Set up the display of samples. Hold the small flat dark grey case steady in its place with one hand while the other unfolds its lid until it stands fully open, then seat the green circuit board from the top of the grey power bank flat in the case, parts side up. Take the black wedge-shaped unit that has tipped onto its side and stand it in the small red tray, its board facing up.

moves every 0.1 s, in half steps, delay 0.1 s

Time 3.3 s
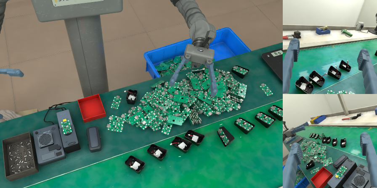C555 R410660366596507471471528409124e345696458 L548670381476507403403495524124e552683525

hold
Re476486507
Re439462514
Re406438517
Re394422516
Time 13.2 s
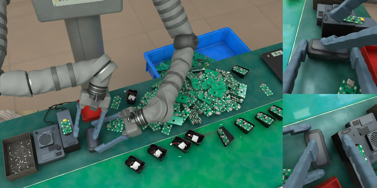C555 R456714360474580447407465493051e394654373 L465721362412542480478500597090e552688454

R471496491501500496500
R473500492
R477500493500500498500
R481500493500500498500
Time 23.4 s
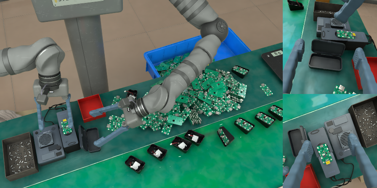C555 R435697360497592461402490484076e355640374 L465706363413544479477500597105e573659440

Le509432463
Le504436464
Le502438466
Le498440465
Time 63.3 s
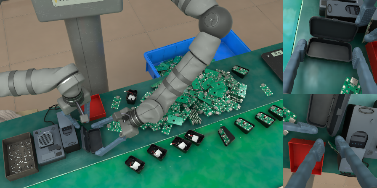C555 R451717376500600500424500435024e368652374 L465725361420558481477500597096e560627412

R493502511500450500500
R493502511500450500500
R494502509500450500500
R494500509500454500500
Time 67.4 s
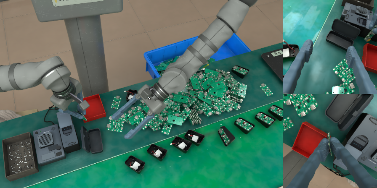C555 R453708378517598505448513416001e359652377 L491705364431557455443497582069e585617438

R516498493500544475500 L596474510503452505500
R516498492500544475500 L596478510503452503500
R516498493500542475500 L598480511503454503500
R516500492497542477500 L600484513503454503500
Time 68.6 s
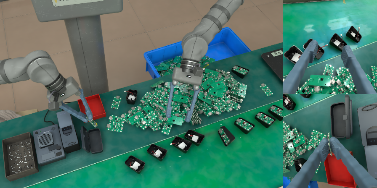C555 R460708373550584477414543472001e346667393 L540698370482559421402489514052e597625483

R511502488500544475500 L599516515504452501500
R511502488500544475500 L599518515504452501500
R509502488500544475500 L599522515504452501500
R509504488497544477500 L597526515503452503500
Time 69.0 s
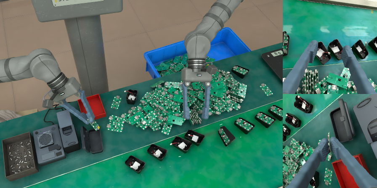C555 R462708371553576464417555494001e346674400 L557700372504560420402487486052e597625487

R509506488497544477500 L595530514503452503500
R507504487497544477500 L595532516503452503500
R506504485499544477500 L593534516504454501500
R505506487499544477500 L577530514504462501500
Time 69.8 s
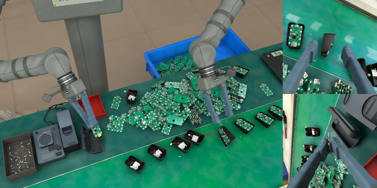C555 R465710367546562437441575531001e355692418 L583709376535563431418486445052e597627485

R503506486499544477500
R503508488499544477500
R501508488497544477500
R499508487497544477500
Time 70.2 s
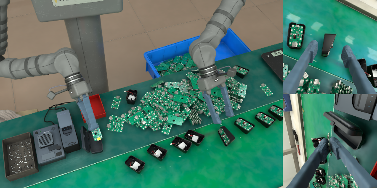C555 R465711364537556426461582543001e363699429 L584709376536563431418486444052e597627485

R499508487500544475500
R500506492499536479500
hold
R500502498
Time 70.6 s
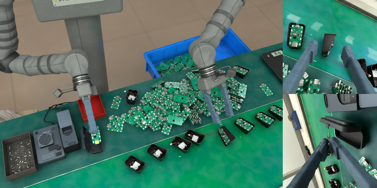C555 R465712362525551418485586549001e373704439 L583709376536563431418486444052e597627485

hold
hold
hold
R497516493501504502500 L506520491
R496532489501506504500 L512542482
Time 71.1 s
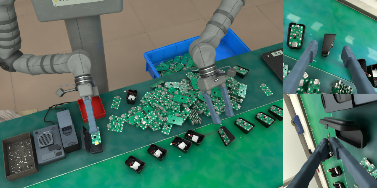C555 R465712362523550417488586549001e374704440 L583709376536563431418486444052e597627485

R496544489 L519560470502500500500
R499544494501502502500 L523564462
R499536498 L521558464
R500528500 L516546469
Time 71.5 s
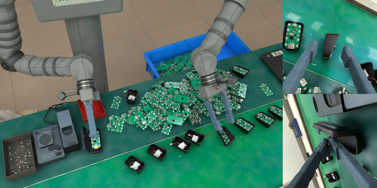C555 R465718361519551416488586550001e375705440 L586717372536564432418486444052e596631479

R500520502 L511532478
R500514500 L507520487
L504510493
hold
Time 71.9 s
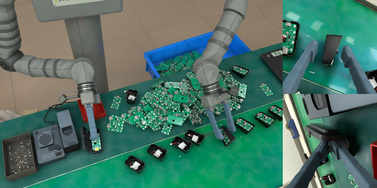C555 R465722361519552417488586550001e374705441 L588724368536564432418486444052e595635475

hold
R500500500500500500510 L500500500500500500464
R500500500500500500504
hold
hold
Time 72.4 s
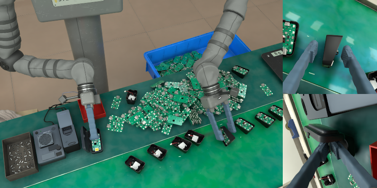C555 R465723360519552417488586550001e374704440 L589724367536564432418486444052e595635474

hold
hold
hold
hold
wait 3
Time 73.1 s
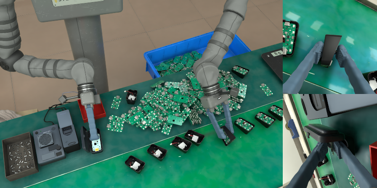C555 R465723360519552417488586550010e374704440 L589724367536564432418486444027e595635474

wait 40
Re488490464
Re478480429
Re472470401
Re475462396
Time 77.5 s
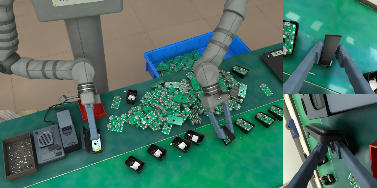C555 R465722361519551416488586550010e372703436 L589724367536564432418486444027e595635474

Re481458395
Re489454397
Re495450400
Re500446402
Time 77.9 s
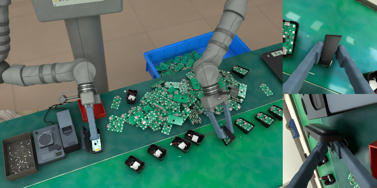C555 R465722361520551416488586550010e369697418 L589724367536564432418486444027e595635474

Re506442405
Re513438409
R500502500502500500503e519436412
R497500503508500502500e516446432
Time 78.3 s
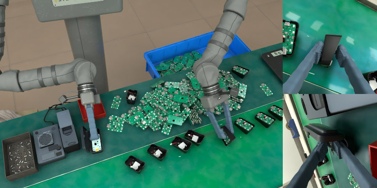C555 R465722361520551416488586550010e369687402 L589724367536564432418486444027e595635474

R496498509516500504500e510466459
R495500513527500506500e503482480 L500492500
R496504516537500509500e503490488 L500482500
R497506514545500510500e505490489 L496450507
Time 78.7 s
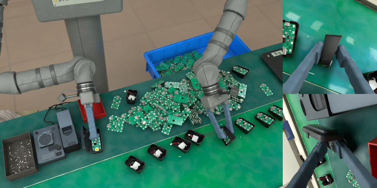C555 R464723362518559422486580558013e371680394 L589723367536564432418486444027e595635474

R499508512547500511500e509490488 L489414520
R499506512547500511500e512488484 L488412526
R500506510547500511500e515484481 L492440519
R498502510547500511500
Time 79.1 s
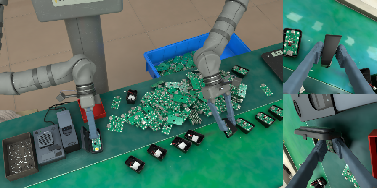C555 R464724364514579440482561577013e372678391 L587711370536564432418486444027e596630479

R498496508547500511500
R499480506547500511500
R500458502547500511500
R502454500539500509500
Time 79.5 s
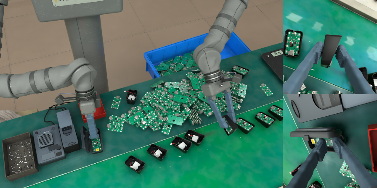C555 R463722365508593463479538590013e375675387 L587710371536564432418486444027e596628481

R502466500
hold
hold
hold
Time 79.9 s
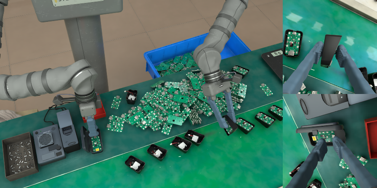C555 R464717365506597476478524594013e378669382 L587710371536564432418486444027e596628481

hold
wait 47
R506462501500500500517 L458486494497510512500
R514426503500498500540 L418472491496520524500
R518416500496486499540 L386460488494526534500
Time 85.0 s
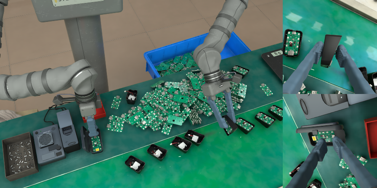C555 R464716365505597476478524594013e378668382 L586709370534564431418485445027e596628481

R519434498494472501540 L376460487493530537500
R517452496492462500519e504488493 L372462486493530539500
R517458496492458498500e500498498 L370464486493532539500
R518458494490458498500e498500500 L368468485493532539500
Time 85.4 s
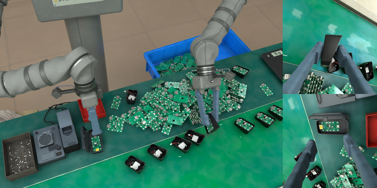C555 R467704365509596474466527590058e380661377 L566703368510566426415467459027e597626484

R517460496490458498500e498498500 L368470485493532539500
R520460494490458498500e500498500 L367476487493532539500
R520460494490458498500e500498500 L367478489493532539500
R520460494490458498500 L367482489495532540500
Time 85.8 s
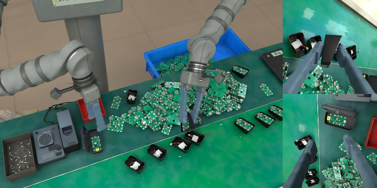C555 R470697364516595472446532578058e380661377 L544698366481562424419447476027e597626482

R522462495488456497500 L367484487495532540500
R522462493488456497500 L369486488493530539500
R524462493488456497500 L369490488493530539500
R526462494490458498500e508502500 L368494492493530539500
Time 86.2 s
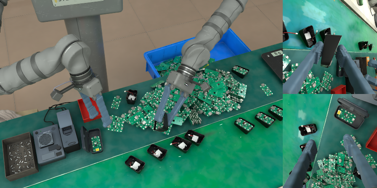C555 R473690363525593472429537559058e380661377 L521695364455552428430429492027e596629474

R526464494490458498500e512502501 L369498490493532537500
R529468492490458498500e514504501 L369502490493532537500
R529472492490460498500e512504501 L375504491494530536500
R522480495492472498500e510502500 L411506496496520526500
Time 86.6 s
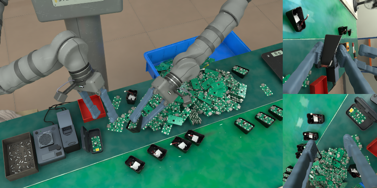C555 R478684362532591474417541538058e381661377 L499694362432537437448415506027e592634461

Re506502501
hold
hold
hold
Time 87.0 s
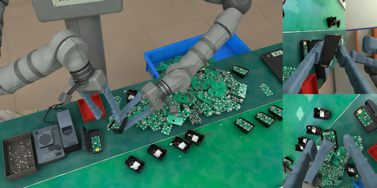C555 R481682362536590475413542526058e383661377 L488695362423528442459410512027e589638453

hold
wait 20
R515528497488506499500
R528554494478512497500
R535568492481512495500
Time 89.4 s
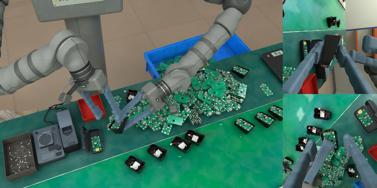C555 R481682361536589473413543526058e383662377 L488695362423528442459410512027e589638453

R530562485486508497500
R520548484
R513534487
hold
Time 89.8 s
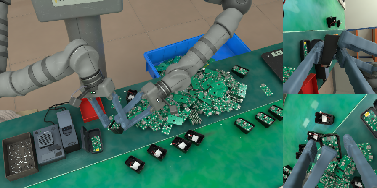C555 R486693359536586464415546527058e386670382 L488695362423528442459410512027e589638453

hold
R502502500
R500502500500500500474
hold
R500500500
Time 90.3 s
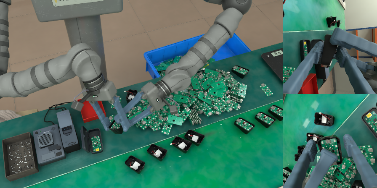C555 R487695358536586463416547526058e386671383 L488695362423528442459410512027e589638453

hold
hold
hold
hold
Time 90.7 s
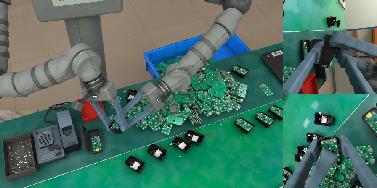C555 R487695358536586463415547526039e387671383 L488695362423528442459410512027e589638453

R500500500500500500492
hold
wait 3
L500500500500500502516
hold
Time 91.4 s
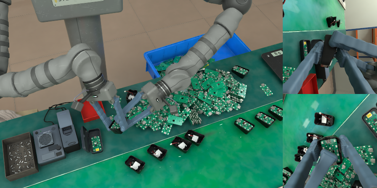C555 R487695358536586463415547526039e387671383 L488695362423528442459410512027e589638453

hold
L500498500
hold
hold
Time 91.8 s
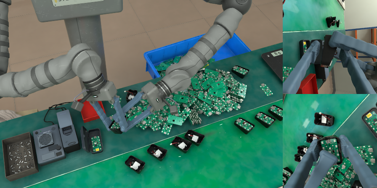C555 R487695358536586463415547526039e387671383 L488695362423527442459409512043e589638453

hold
L504500511
L507500524
L521498542
L538492556
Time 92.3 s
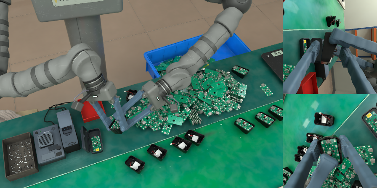C555 R487695358536586463415547526039e386671383 L488695364423527442459409512043e589638455

R494500499e497506505 L560482569
R486500499 L579474576
R472504516501490506500 L591466568
R457512541500478516500 L596462555
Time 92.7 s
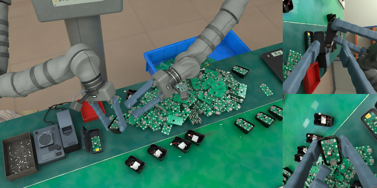C555 R486695358536586463415547526039e386672384 L499692375423527442459410512043e594632466

R449520562500468525500 L597458541
R447524570499464529500 L597458535
R446530572499464529500 L597458533
R446534572499462529500e480494497 L595458533
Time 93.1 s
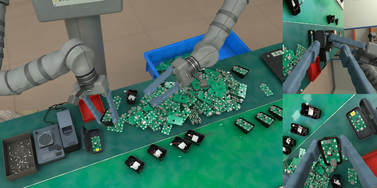C555 R478698368531590468407535510039e381670383 L515685383423527442459409512043e597622481

R445538569501462529500e482496500 L572470525
R447540568501462531500e485498501 L542484514
R448542566501464531500
R450544564499464529500
